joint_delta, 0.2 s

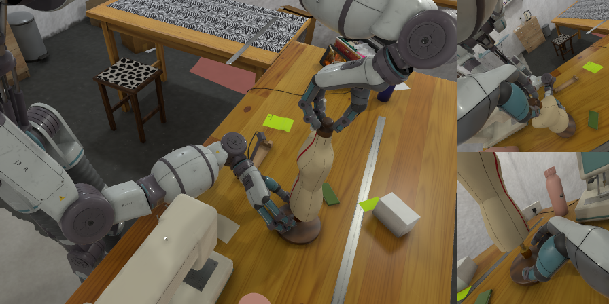R joints 36 2 -55 76 -51 -96 155, 719 4 815, 85 -9 -51, 0 -98 18, 65, tips 23 15 153, 30 100 154, 6 100 154. L joints 113 1 -116 46 130 -115 -157, 750 -3 1161, 0 1 -100, 95 -31 0, 20, tips 23 -38 153, 34 -77 155, 8 -80 155. Torso joints 548. Base. Camera 657 -584 1602, -14 70 -70, 97 23 3

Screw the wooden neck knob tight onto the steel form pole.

R502500500497504502496503t489497499i500500500m498498500 L496528517493579544679510t500506500i500493500m500495500 T498 B500500500
